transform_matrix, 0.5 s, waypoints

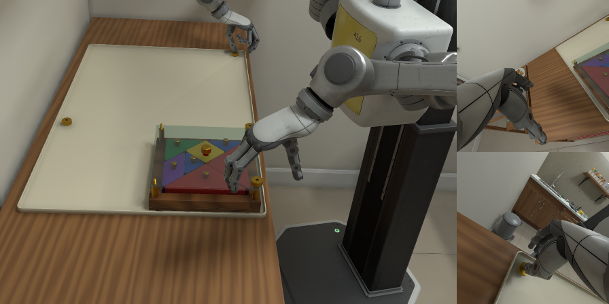R 243 -543 36, -12 3 -99, -96 25 12, 34, tips 15 28 133, 25 78 135, 6 77 135, -10 44 71. L 472 422 234, 0 0 -100, -100 0 0, 104, tips 9 10 133, 25 -112 135, 6 -113 135, -11 -113 131. Base. Camera 749 1144 810, -23 -79 -57, -97 24 6
right matrix: -0.251 -0.960 -0.120 0.243 -0.968 0.249 0.030 -0.543 0.001 0.124 -0.992 0.036; gripper: 0.034; thumb: 0.015 0.028 0.133; index: 0.025 0.078 0.135; middle: 0.006 0.077 0.135; ring: -0.010 0.044 0.071
left matrix: 0.000 -1.000 0.003 0.472 -1.000 0.000 -0.001 0.422 0.001 -0.003 -1.000 0.234; gripper: 0.104; thumb: 0.009 0.010 0.133; index: 0.025 -0.112 0.135; middle: 0.006 -0.113 0.135; ring: -0.011 -0.113 0.131
base: 0.000 0.000 0.000

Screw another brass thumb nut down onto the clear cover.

right matrix: -0.251 -0.968 -0.030 0.266 -0.968 0.250 0.010 -0.547 -0.002 0.032 -1.000 0.044; gripper: 0.039; thumb: 0.014 0.023 0.134; ring: -0.011 0.044 0.070
